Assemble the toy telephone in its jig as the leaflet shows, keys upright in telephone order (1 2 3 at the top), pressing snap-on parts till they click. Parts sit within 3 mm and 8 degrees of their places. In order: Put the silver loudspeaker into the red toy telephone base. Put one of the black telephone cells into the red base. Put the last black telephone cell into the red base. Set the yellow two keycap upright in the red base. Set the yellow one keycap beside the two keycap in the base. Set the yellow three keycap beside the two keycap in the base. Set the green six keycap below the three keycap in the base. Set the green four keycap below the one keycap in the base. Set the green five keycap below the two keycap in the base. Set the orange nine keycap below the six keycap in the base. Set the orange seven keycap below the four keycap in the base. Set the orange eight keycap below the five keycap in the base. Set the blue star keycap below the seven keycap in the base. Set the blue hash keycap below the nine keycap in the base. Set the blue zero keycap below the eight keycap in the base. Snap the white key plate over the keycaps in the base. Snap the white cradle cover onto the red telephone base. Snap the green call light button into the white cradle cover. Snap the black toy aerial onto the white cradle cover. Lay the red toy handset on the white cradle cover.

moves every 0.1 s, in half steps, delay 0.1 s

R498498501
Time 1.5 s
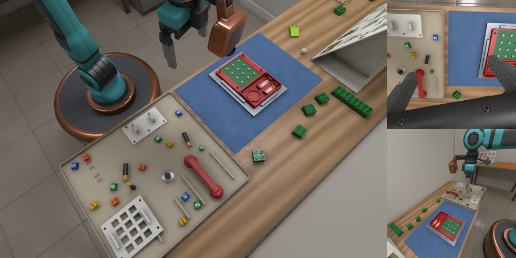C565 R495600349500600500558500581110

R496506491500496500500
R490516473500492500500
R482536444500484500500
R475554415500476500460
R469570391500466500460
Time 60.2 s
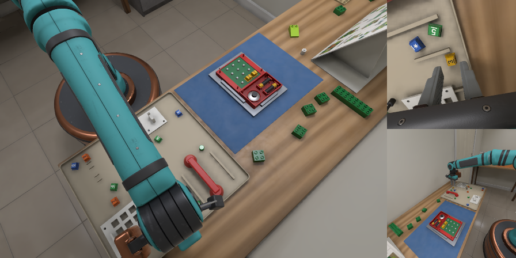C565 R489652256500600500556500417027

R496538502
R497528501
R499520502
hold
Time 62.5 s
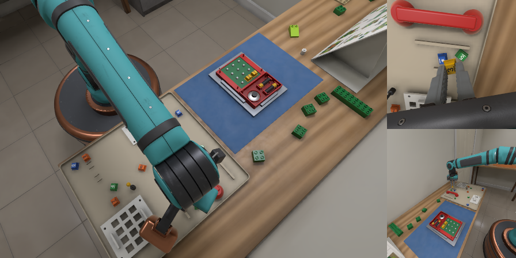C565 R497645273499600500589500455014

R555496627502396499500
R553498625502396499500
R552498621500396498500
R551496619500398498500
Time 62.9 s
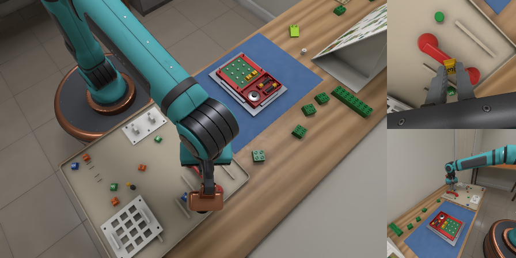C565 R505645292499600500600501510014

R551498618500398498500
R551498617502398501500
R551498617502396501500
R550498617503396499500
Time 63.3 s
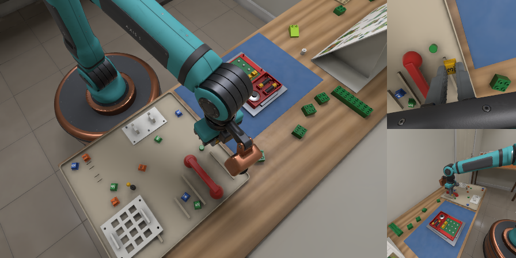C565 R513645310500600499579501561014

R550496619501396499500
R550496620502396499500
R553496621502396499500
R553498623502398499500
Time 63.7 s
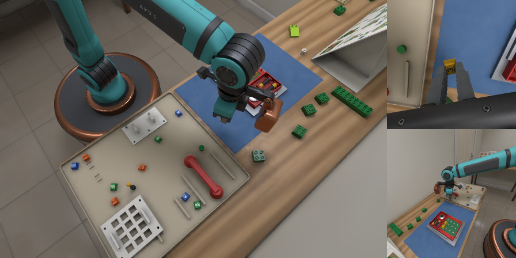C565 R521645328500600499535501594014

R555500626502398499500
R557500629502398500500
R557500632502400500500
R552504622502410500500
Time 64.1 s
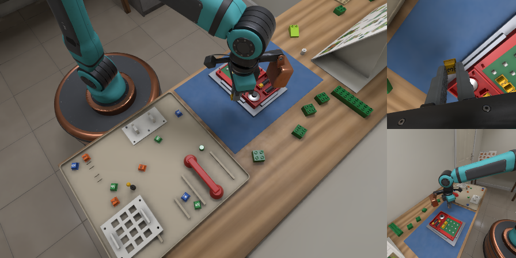C565 R530645347500600499480501598014

R547510608502424499500
R535516582503442499500
R525520555501460498500
R512516529501476498500
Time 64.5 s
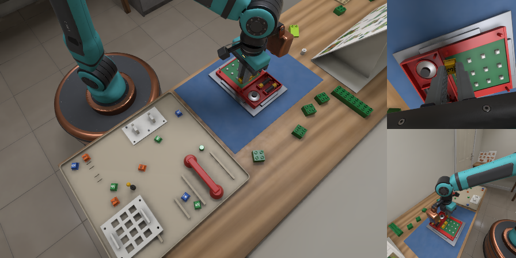C565 R537647364500600500443500582014

hold
hold
R499498502
hold
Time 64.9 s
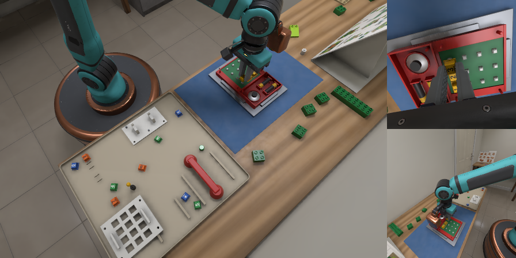C565 R538649366500600500437500577014

hold
hold
hold
R497498497
R495498496
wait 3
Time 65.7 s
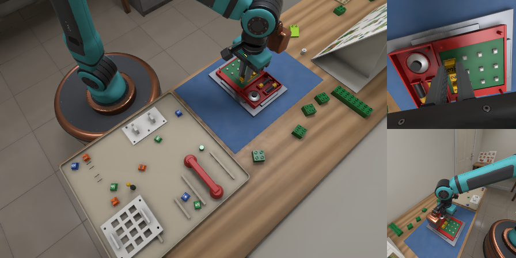C565 R538649366500600500437500578014

hold
R500506500
R500512500
R500518500
R498520499
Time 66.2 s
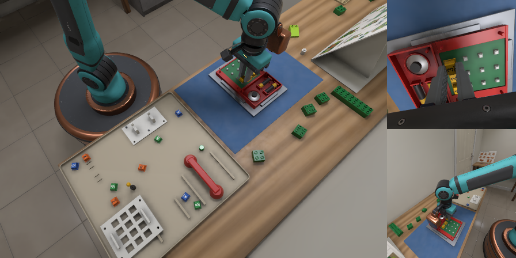C565 R538650366500600500437500578014

R498518499
R498514499
R497510500
R497506500
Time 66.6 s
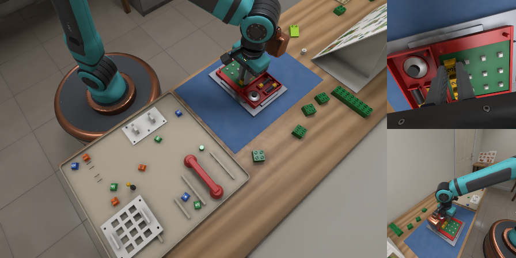C565 R538653366500600500437500578014

R497504500
hold
hold
R497500500500500500510
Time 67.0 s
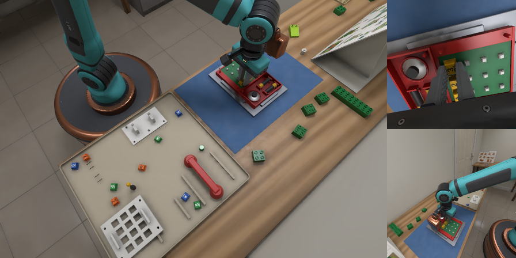C565 R538654366500600500437500578014

hold
R500498500
R500498500500500500493
hold
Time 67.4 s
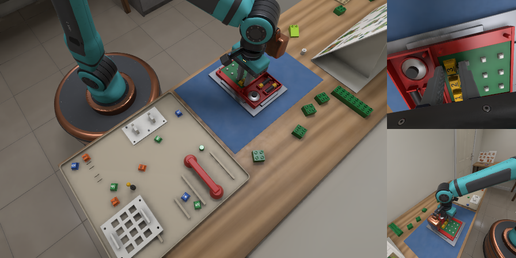C565 R538654366500600500437500578023

hold
hold
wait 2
R497480500
R491462495
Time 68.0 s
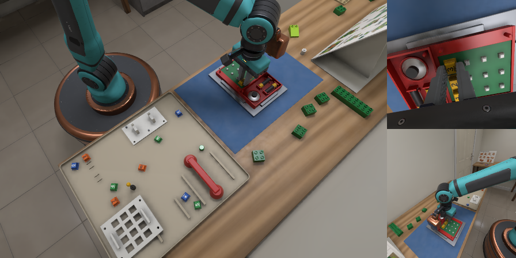C565 R538654366500600500437500578016

R465452477500496500500
R433456453500494500500
R398468429500490500500
R376480414500488500514
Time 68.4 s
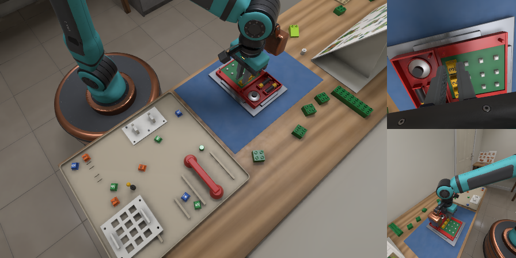C565 R535649363500600500436500577016

R364490404500486500500
R358494401500484500500
R356498400499482501500
R357498401499482501500
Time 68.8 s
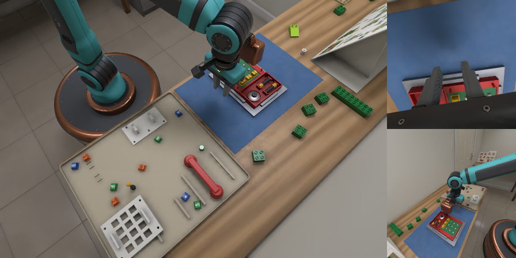C565 R516647349501600501431500572030

R356498400499482501500
R357498401499484501500
R359500403499484501500
R364502406498486501500
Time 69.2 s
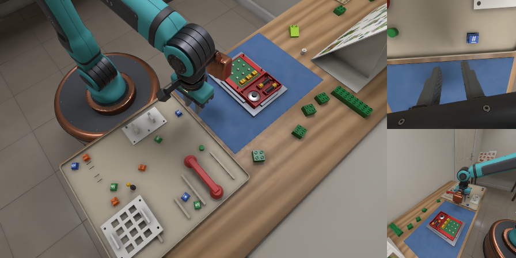C565 R494646334501600501424500565030

R379508416498488501500
R397516428498490501500
R426522449498492501500
R449524465
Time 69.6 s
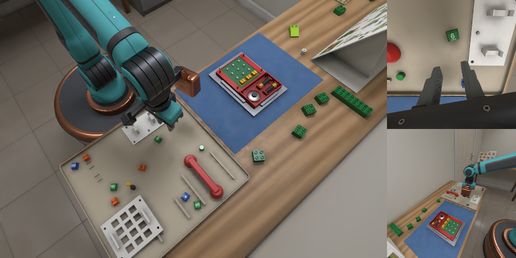C565 R475648320501600501420500560030

R473520483
R487512492498498501500
hold
hold
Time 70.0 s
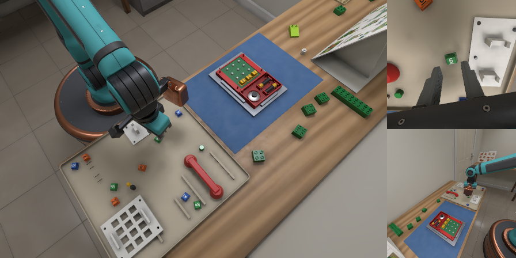C565 R468651316500600500418500558030

R498498501
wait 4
R500498503
hold
hold
R500512503
R498528501
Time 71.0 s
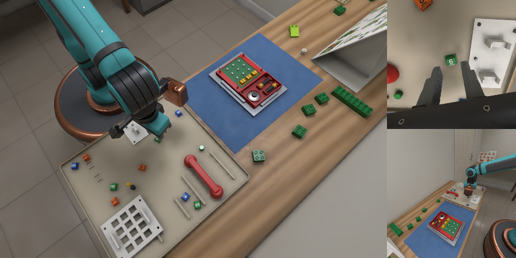C565 R468651316500600500418500557030

R498538501
R498538501
R498530501
R500522503
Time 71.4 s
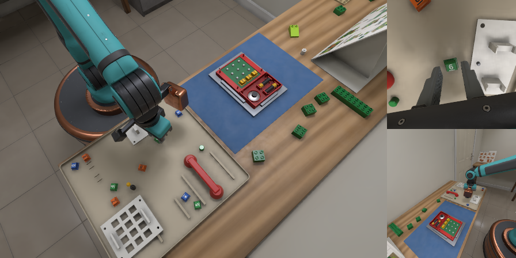C565 R468657316500600500418500557030

hold
hold
hold
hold
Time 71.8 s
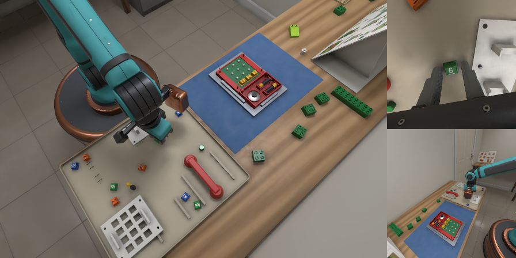C565 R468659316500600500418500557030

R498498501500500500470
hold
hold
hold
hold
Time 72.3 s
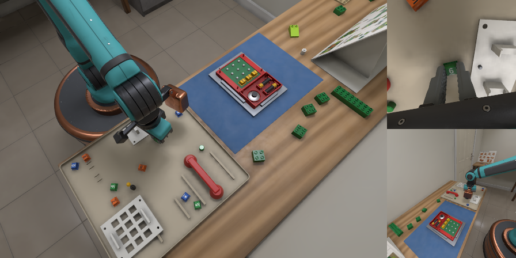C565 R468659316500600500418500557017

hold
R500496500
R500482500
R502466503500498500500
R517440517500486500500
R538422534500470500500
R572426563500454500500
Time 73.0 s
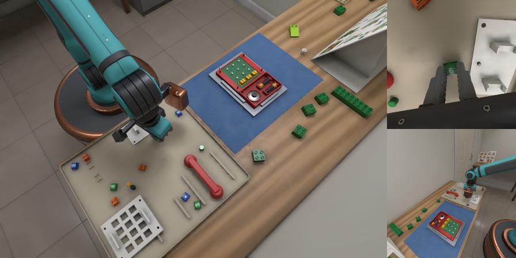C565 R469656316500600500417500556017

R599444584500442500500
R621468603500432500500
R631484611500426500500
R635492615502422499500
